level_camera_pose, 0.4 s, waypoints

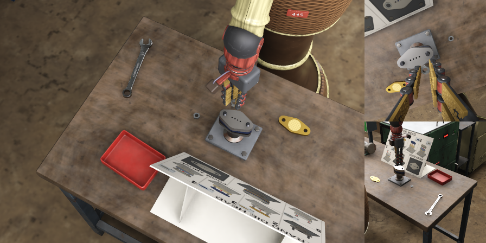R 108 1188 606, 1 100 0, -67 1 74, 16. Camera 1356, -2 91 42, 100 2 0
R527797402501600500433501574016

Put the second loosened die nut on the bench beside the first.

R511801421500600500463500593007
